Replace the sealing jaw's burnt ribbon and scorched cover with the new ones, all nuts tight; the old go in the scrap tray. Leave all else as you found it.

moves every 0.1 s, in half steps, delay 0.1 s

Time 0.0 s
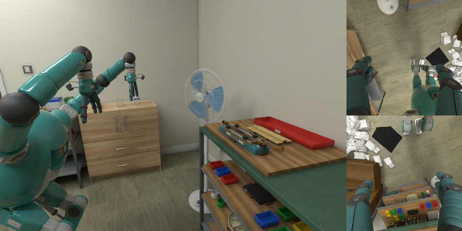C516 R411553446500600500497500600126t500425646i512574647m488574647e389531384 L434557558500600500503500400126t500575645i512426647m488426647e376532591

hold
R500496500 L500496500
R498486500e496486499 L498486500e500490500
R498474500e492472500 L498474500e496476499
R498464500e492462500 L498464499e495464497
R498456500500500498500e492458502 L500456498e497458495
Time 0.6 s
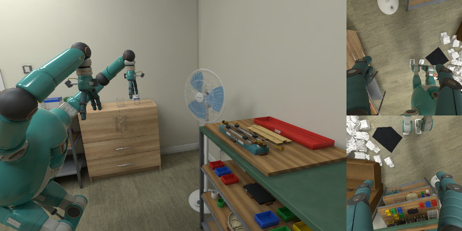C516 R411549446500600500497500600126t500425646i512574647m488574647e388527384 L433552558500600500503500400126t500575645i512426647m488426647e376530591

R500448500e491452504 L500446500500500498500e496452493
R500448500e491454506 L500446500e496452491
R500456500e495460503 L500456500e496458493
R500462500e494462501 L500462500e497460495
R500460500e492460502 L500458500e497460495
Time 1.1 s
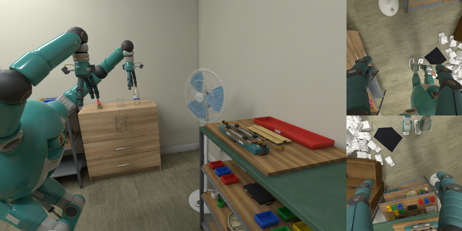C516 R411535446501600500497500600126t500425646i512574647m488574647e386515385 L433539558501600499503499400126t500575645i512426647m488426647e375517589

R498460499e494460499 L498460500e497460497
R498456499e494458501 L498456500e495456495
R500458500e492458502 L500458500e497458495
R500460500500500498500e492460502 L500460500e497460495
R500458500e492460502 L500458500e495460495
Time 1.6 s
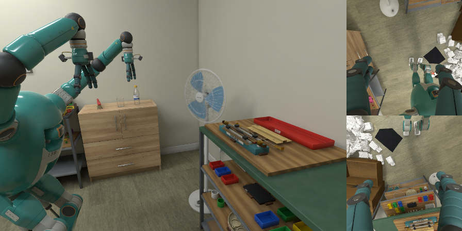C516 R410524446501600500497500600126t500425646i512574647m488574647e384504386 L433527558501600499503499400126t500575645i512426647m488426647e374506588

R498458500e492458502 L498458499501500498500e495458497
R498460500e492458502 L498458500e495460497
R500458500e492458502 L500458500500500500500e496458493
R502458500e490458502 L502458500e496456491
R502464500e490460502 L502464500e496460493
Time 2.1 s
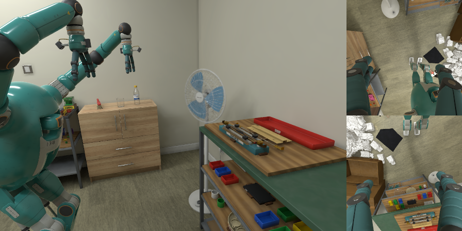C516 R410510446502600500497500600126t500425646i512574647m488574647e382490387 L433514558501600500503500400126t500575645i512426647m488426647e373491585

R502474500500500502500e488462501 L502476500e496466493
R504486501e490472500 L506490501499500502500e498476492
R508500500500500502500 L506504501
R506504501 L504504501500500502500
hold
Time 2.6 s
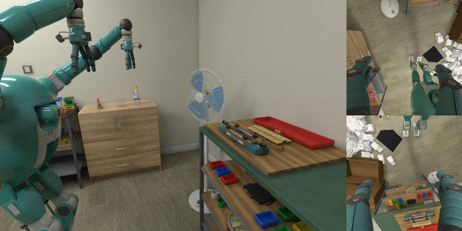C516 R412508446500600500497500600126t500425646i512574647m488574647e380485387 L434512558499600500503500400126t500575645i512426647m488426647e373487584

hold
hold
hold
R500498500
R504500501501502498500
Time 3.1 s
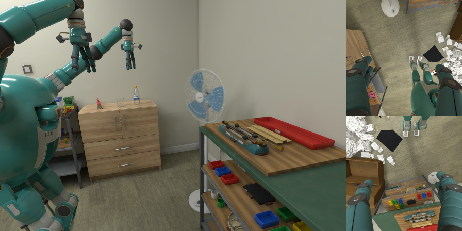C516 R411508446500600500497500600126t500425646i512574647m488574647e380484387 L434511558499600500503500400126t500575645i512426647m488426647e373487584

R507502502503506497500
R510506506505510495500
R516508506506512492500
R522510507508516492500
R527512510512518489500
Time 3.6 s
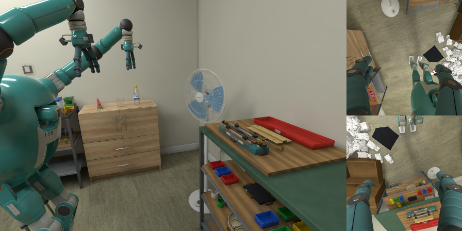C516 R415510448506600505507494600126t500425646i512574647m488574647e380486386 L434511558499600500503500400126t500575645i512426647m488426647e373487584

R530514513515520486500
R534512512517524486500
R538512513519526485500e492504483
R543512514520526483500
R545510514524528482500
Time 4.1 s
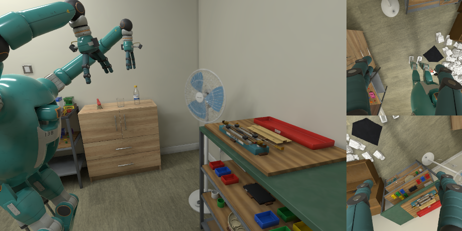C516 R426513452522596518527476593126t500425646i512574647m488574647e379488382 L434511558500600500503500400126t500575645i512426647m488426647e372486584

R548512513526528481500
R549506515530528480500e490512476
R549502515532528480500e488512474
R547498515536528481500e488514474
R547500515539526482500e487518472
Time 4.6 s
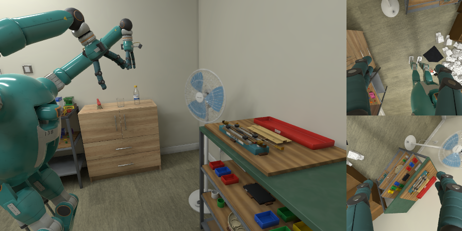C516 R440515456545582536543445571126t500425646i512574647m488574647e377492375 L434511558499600500503500400126t500575645i512426647m488426647e372486584

R543490514540522480500e483514471
R536488514545520481500 L500498500
R529484516547516482500
R520480516548510484500e483520471
R511474518550506486500e477512473
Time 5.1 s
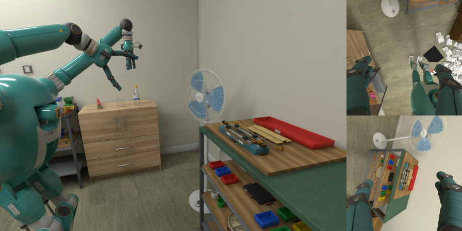C516 R450510461564553555541415533126t500425646i512574647m488574647e373497368 L434511558500600500503500400126t500575645i512426647m488426647e372486584

R500470518550500486500e477514473
R489468521550494486500e481520474
R475462523548486486500e480516476
R461460526545478483500e478512479
R444462532538470480500e483514481
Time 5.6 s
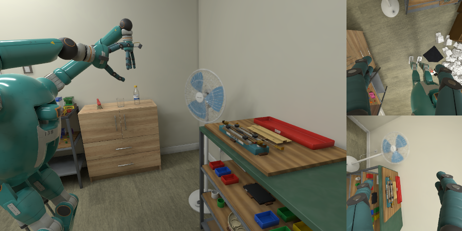C516 R446501467564518574530405497126t500425646i512574647m488574647e368500362 L434511558500600500503500400126t500575645i512426647m488426647e372486584

R427460536530462478500e488512486
R412464538521456474500e489506490
R406484537510452473500e494504493
R406504535500452473500e499504496
R402512530491452473500e500500500
